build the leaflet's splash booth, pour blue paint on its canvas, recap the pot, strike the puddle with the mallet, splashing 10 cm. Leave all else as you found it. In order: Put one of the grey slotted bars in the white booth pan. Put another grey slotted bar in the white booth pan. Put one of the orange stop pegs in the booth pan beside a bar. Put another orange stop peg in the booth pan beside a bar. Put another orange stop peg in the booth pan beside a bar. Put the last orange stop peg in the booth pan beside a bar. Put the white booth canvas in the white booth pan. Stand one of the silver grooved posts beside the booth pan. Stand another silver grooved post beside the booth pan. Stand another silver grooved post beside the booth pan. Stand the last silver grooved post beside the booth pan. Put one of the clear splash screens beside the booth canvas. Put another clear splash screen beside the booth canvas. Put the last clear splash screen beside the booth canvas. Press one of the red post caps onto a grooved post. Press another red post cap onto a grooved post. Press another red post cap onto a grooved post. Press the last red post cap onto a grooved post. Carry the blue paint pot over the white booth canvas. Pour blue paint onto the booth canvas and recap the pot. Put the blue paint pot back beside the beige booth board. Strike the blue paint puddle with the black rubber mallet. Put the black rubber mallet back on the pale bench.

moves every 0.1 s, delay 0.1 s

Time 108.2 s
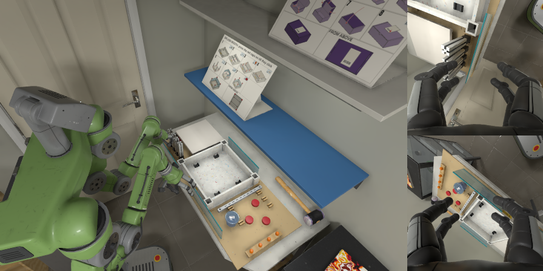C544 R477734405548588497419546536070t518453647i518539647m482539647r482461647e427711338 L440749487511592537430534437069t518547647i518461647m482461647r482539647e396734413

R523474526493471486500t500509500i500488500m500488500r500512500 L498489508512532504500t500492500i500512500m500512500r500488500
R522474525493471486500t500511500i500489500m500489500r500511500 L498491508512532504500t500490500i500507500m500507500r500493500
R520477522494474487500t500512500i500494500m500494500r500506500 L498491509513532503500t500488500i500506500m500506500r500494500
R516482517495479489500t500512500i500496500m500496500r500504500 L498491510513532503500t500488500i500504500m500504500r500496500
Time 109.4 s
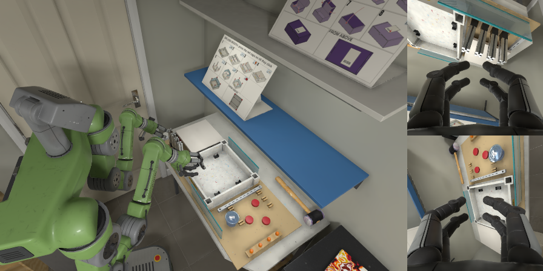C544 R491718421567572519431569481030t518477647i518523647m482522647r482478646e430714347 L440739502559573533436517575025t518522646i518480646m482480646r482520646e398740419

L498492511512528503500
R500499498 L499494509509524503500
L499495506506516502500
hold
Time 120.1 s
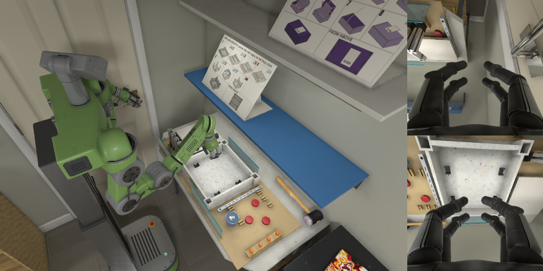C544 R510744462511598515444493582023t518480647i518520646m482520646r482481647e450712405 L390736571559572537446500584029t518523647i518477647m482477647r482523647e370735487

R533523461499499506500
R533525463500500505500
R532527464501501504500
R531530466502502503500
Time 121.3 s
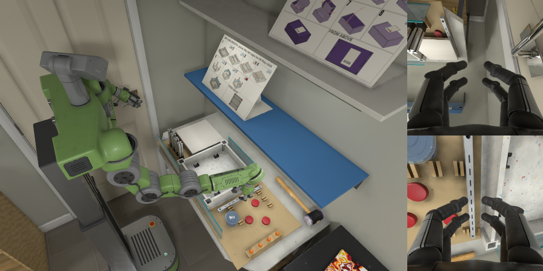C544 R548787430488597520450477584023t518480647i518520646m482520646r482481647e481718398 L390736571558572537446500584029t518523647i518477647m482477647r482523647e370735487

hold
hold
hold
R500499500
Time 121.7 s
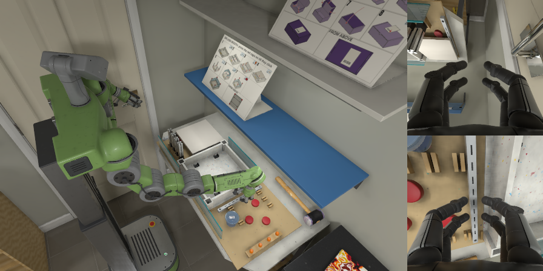C544 R550792430488597520451477584023t518480647i518520646m482520646r482481647e483718399 L390736570559572537446500584029t518523647i518477647m482477647r482523647e370735487

hold
R501499501
hold
hold
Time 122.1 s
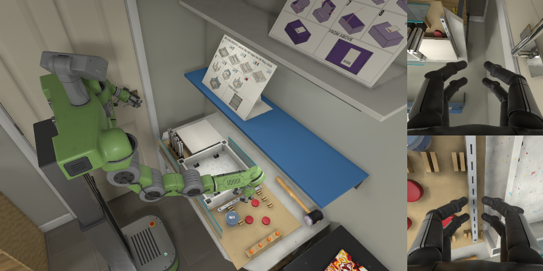C544 R550792431489597520451477584023t518480647i518520646m482520646r482481647e483718399 L390736571558572537446500584029t518523647i518477647m482477647r482523647e370735487

hold
R498508501
R497517503
R497521502
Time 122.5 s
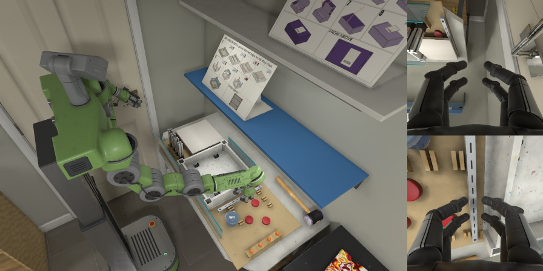C544 R550793431489597520451477584023t518480647i518520646m482520646r482481647e484718399 L390736571559572537446500584029t518523647i518477647m482477647r482523647e370735487

R499519500t500503500i500498500m500498500r500503500
R499513500t500505500i500495500m500495500r500505500
R500505499r500505500
R499502499t500501500i500495500m500495500r500505500
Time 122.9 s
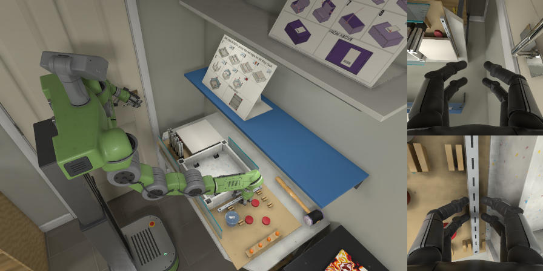C544 R550801432488597519451477584020t518482647i518518646m482518646r482482647e485720400 L390736571558572537446500584029t518523647i518477647m482477647r482523647e370735487

R499501500500500500500t500501500i500499500m500499500r500502500
R499501500t500511495i500484493m500484493r500515493
Rt500521490i500471484m500471484r500529484
Rt500527485i500463477m500463477r500538476
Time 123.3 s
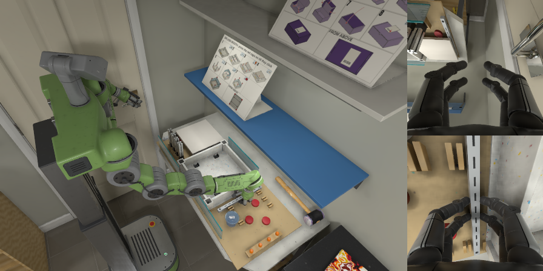C544 R550801432488597519451477584014t518485646i518515646m482515646r482485647e485720400 L390736570559572537446500584029t518523647i518477647m482477647r482523647e370735487

Rr500536477
Ri500466480m500465480r500536478
Rm500466480
hold
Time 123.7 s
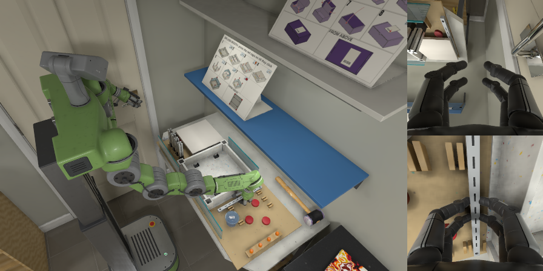C544 R550802432488597519451478584011t518486645i518513645m482513645r482486646e485720400 L390736570559572537446500584029t518523647i518477647m482477647r482523647e370735487

hold
R499487500e497503499 Le500499500
R499472500
R499459500501503499500
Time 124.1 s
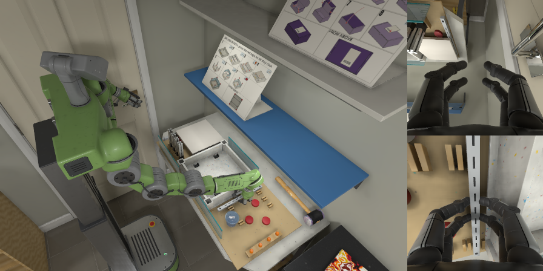C544 R550798432488597519451477584011t518486645i518513645m482513645r482486646e484720400 L390736571558572537446500584029t518523647i518477647m482477647r482523647e370735487

R496452501501507499500
R492453505503516498500
R487459510504525498500
R482473515504530499500
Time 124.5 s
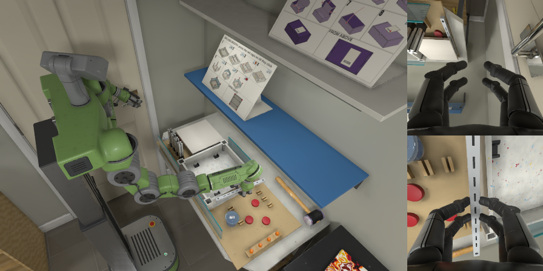C544 R548780434495597524465476591011t518486645i518513645m482513645r482486646e478720398 L390736571558572537446500584029t518523647i518477647m482477647r482523647e370735487

R478485521504533500500
R474493526504534501500
R472497530502533502500
R470499532501533503500
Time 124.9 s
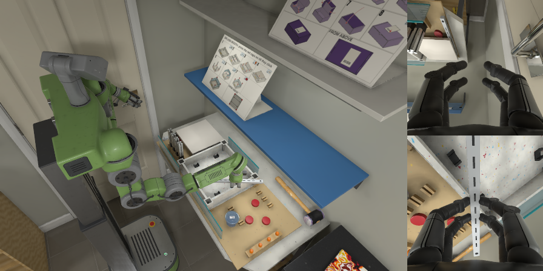C544 R538774444509596527512472595011t518486645i518513645m482513645r482486646e463723398 L390736571558572537446500584029t518523647i518477647m482477647r482523647e370735487

R470501534500533504500
R472504537499533504500
R475507540498533504500
R479510542499531503500
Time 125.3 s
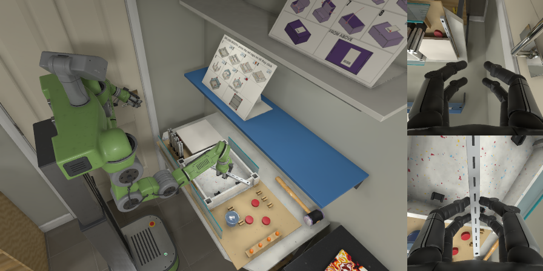C544 R526776459516597520556475579011t518486645i518513645m482513645r482486646e454723402 L390736571558572537446500584029t518523647i518477647m482477647r482523647e370735487

R483512542500529502500
R489512533500522501500
R493511521501514501500
R497507509501507500500
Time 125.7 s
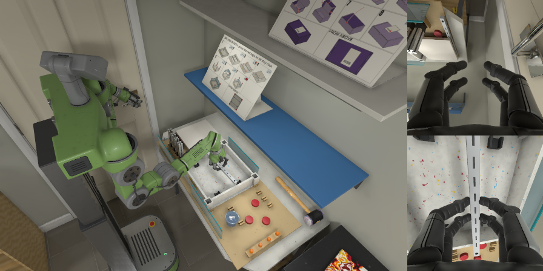C544 R521781475519598511582478553011t518486645i518513645m482513645r482486646e454721412 L390736571558572537446500584029t518523647i518477647m482477647r482523647e370735487

hold
hold
hold
hold
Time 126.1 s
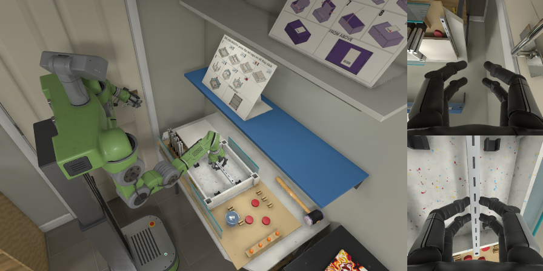C544 R520783477520597511584477549011t518486645i518513645m482513645r482486646e454721414 L390736571559572537446500584029t518523647i518477647m482477647r482523647e370735487

hold
R499499498
hold
hold
hold
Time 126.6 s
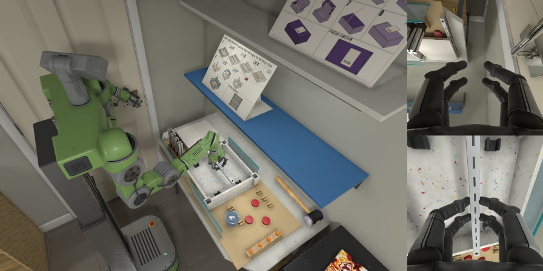C544 R520783476520597511584477549011t518486645i518513645m482513645r482486646e454721413 L390736571559572537446500584029t518523647i518477647m482477647r482523647e370735487

R501501498498500504500
R503504497496500508500
R503507497497500507500
R502509498
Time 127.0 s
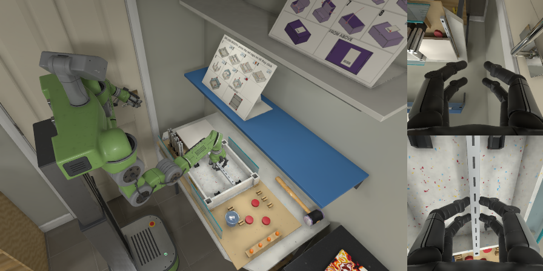C544 R521784476513599508585485550011t518486645i518513645m482513645r482486646e457719416 L390736571559572537446500584029t518523647i518477647m482477647r482523647e370735487

R504510501500500501500
R509509504
R515509509500500500500
R520510511
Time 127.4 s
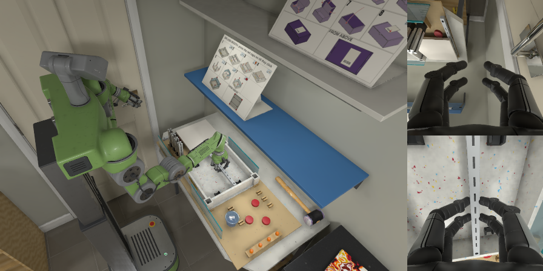C544 R524789477511599507586487550011t518486645i518513645m482513645r482486646e461719419 L390736571559572537446500584029t518523647i518477647m482477647r482523647e370735487

R523509512
R522508512
R515508508
R506509502
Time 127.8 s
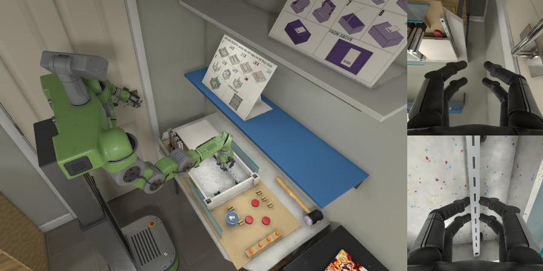C544 R533794483510599507586488550011t518486645i518513645m482513645r482486646e470714426 L390736571558572537446500584029t518523647i518477647m482477647r482523647e370735487

R501510499
R499510498
R499506498
hold
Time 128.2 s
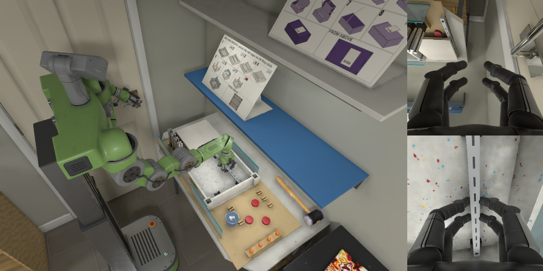C544 R534798483511599507586487550011t518487645i518513645m482513645r482487646e473714428 L390736571559572537446500584029t518523647i518477647m482477647r482523647e370735487

hold
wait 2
R499499499
Rt500513494i500482492m500482492r500520491
Rt500499500i500499500m500499500r500501500
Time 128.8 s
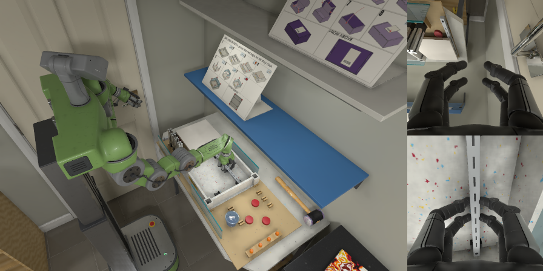C544 R534799483511599507585487550011t518486645i518513645m482513645r482486646e473714428 L390736571559572537446500584029t518523647i518477647m482477647r482523647e370735487

Ri500501500m500501500r500499500
Rt500499500i500501500m500501500r500499500
Rt500499500i500501500m500501500r500499500
Rt500498500i500502500m500502500r500499500
Rr500499499
hold
Ri500501500m500501500r500498500
Rt500499500i500502500m500502500r500497500
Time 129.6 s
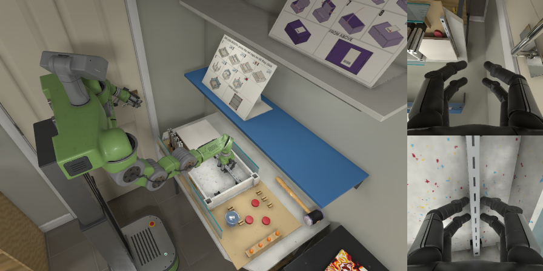C544 R534798483511599507585487550019t518482646i518517646m482517646r482483646e473714428 L390736571559572537446500584029t518523647i518477647m482477647r482523647e370735487

R500493498t500498501i500503501m500502501r500497501 L505504498499500502500t500497499i500504499m500504499r500496499
R501480497m500502501 L515513496496501506500t500487495i500519493m500519493r500481493
R504473486500501501500m500502501e497501489 L525524493493501510500t500496499i500505499m500505499r500495499e505500500
R509475468500503502500 L534533491491501514500t500488496i500517494m500517494r500483494
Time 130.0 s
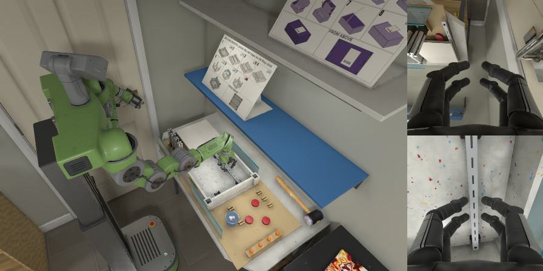C544 R534793483511599507585487550023t518480647i518520646m482519646r482480646e472713427 L394740570554577533447500585012t518516644i518487644m482487644r482513644e371735487

R512479454501503502500 L538537489490501516500t500506503i500491504m500491504r500509504
R512480448502501501500 L539538488490502516500
R510481447501499500500 L538538487490502516500t500508503
R509482447500498500500 L538539488490501516500i500495501m500495501r500505501
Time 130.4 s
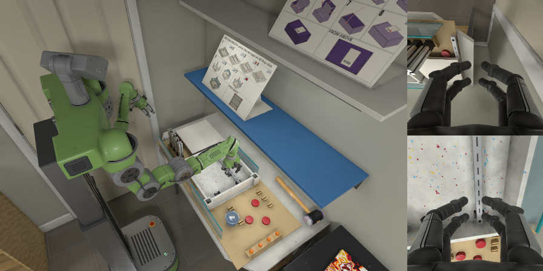C544 R539784464510599509587487548024t518480647i518520647m482520647r482480647e470716416 L410757566535591519449502586020t518519646i518483646m482483646r482517646e377737486

R510485446499498500500 L538540489491500515500
R512490446498499500500 L538541490493500514500
R512494451498499500500 L538541490494500512500
R510496459498500500500 L537541491495500511500
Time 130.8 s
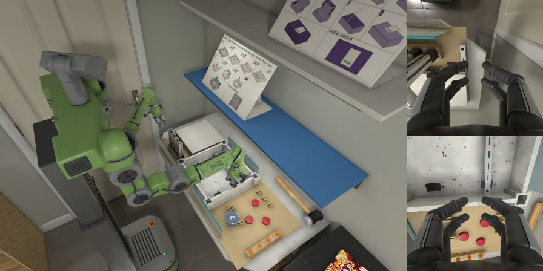C544 R544778442511599509586487550024t518480647i518520647m482520647r482480647e467718405 L426775561514599507449501586024t518520647i518480647m482480647r482520647e385738490

R506497472 L533537492496500509500
R503498487 L526531494497500507500
L517521496498500504500
L507509498
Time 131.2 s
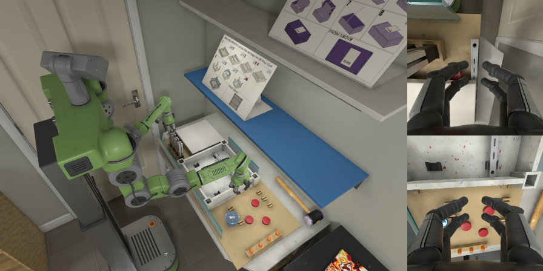C544 R546778432510599507586487550024t518480647i518520647m482520647r482480647e467718400 L439790558500600501449500586024t518520647i518480647m482480647r482520647e393738495

L500501499500500499500
hold
L499498499
hold
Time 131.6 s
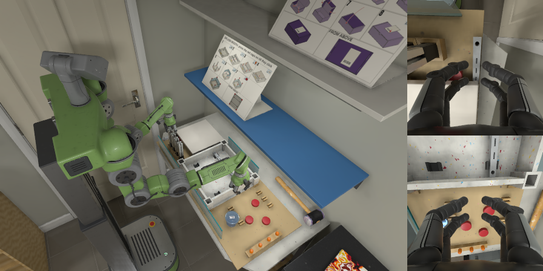C544 R546777432510599507586487550024t518480647i518520647m482520647r482480647e467718400 L440791558500600500449500586024t518520647i518480647m482480647r482520647e394738495

L500501500
L499508500
L497516500
L498519500
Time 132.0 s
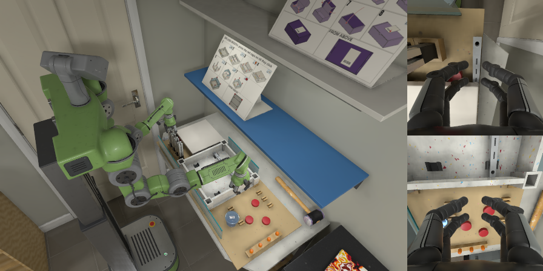C544 R546778433510599507586488550024t518480647i518520647m482520647r482480647e468718400 L440794558500600500449500586024t518520647i518480647m482480647r482520647e394739495

L499518500t500497500i500503500m500503500r500497500
R499499499 L499512500t500495500i500505500m500505500r500495500
L499505499t500495500
L499502499t500495500i500505500m500505500r500495500
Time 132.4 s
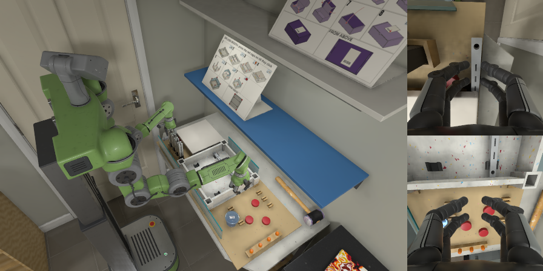C544 R546778433510599507586487550024t518480647i518520647m482520647r482480647e467718400 L439801558500600500449500586017t518517647i518483647m482483647r482517647e394740495

Lt500495499i500506498m500506498r500493498
L500501499t500485493i500521490m500521490r500479490
Lt500476487i500533480m500533480r500466480
Lt500474485i500536478m500536478r500464477
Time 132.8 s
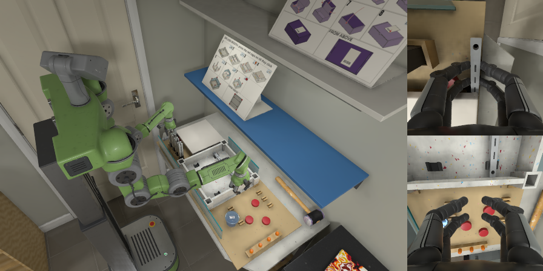C544 R546778432510599507586487550024t518480647i518520647m482520647r482480647e467718400 L439801558500600500449500586011t518514646i518486646m482486646r482514646e394740495

L499499499r500465478
L499499499m500535479r500465479
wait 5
L499498500
hold
hold
hold
L493499505
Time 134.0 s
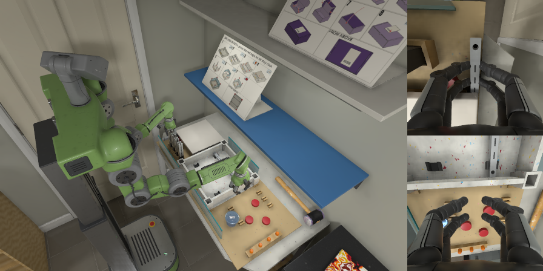C544 R546778433510599507586487550024t518480647i518520647m482520647r482480647e467718400 L439801558500600500449500586010t518513646i518486645m482487645r482513645e394740495

L487497511
L487491512500500500500
L490482509
L495469504500501500500
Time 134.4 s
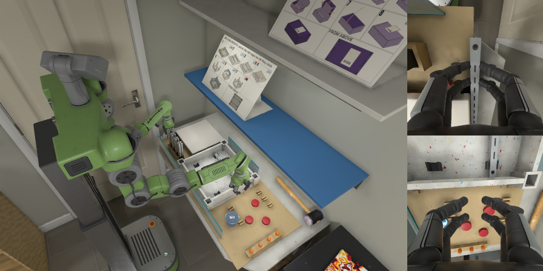C544 R546778433510599507586487550024t518480647i518520647m482520647r482480647e467718400 L435800562500600500449500586010t518513645i518486645m482487645r482513645e393740497

L502459499500502500500
L516458492499506500500
L529464485499510500500
L540475480499513500500
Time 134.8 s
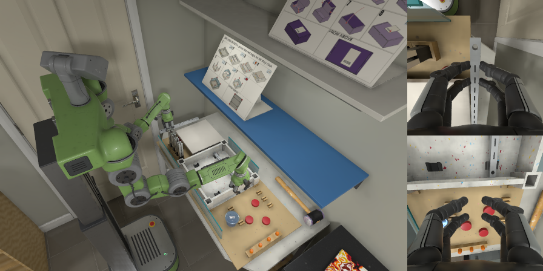C544 R546777433510599507586487550024t518480647i518520647m482520647r482480647e467718400 L437785562500600499453500588010t518513645i518486645m482487645r482513645e395736498

L546484476499515499500
L546489471500517498500
L543489468502519498500
L539488464503521497500
